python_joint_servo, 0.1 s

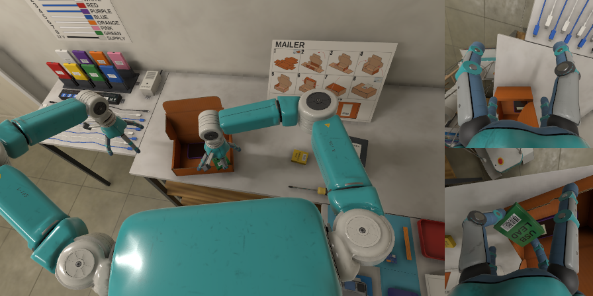R joints 88 21 -79 96 87 -84 69, 382 15 864, -1 0 -100, 92 38 -1, 59, tips 0 -36 123, 84 0 118, 0 37 123, -76 0 122. L joints 108 73 -116 99 111 -65 -100, 477 357 919, 1 0 -100, 73 68 0, 126, tips 0 73 123, 72 0 123, 0 -73 123, -73 0 123. Torso joints 394. Base. Camera -10 -69 1653, 48 8 -87, -6 -99 -13
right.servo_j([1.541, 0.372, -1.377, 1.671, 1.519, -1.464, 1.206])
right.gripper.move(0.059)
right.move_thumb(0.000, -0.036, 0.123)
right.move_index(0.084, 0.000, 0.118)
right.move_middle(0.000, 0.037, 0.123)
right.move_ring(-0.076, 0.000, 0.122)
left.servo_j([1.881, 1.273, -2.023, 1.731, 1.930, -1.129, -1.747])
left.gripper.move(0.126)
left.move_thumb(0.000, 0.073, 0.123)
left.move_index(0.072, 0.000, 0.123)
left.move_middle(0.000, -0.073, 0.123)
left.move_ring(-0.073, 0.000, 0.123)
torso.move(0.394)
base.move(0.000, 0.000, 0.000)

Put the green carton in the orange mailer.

right.servo_j([1.570, 0.225, -1.365, 1.489, 1.522, -1.463, 1.069])
right.gripper.move(0.045)
right.move_thumb(0.000, -0.017, 0.117)
right.move_index(0.085, 0.000, 0.118)
right.move_middle(0.000, 0.010, 0.114)
left.servo_j([1.880, 1.272, -2.023, 1.731, 1.930, -1.129, -1.747])
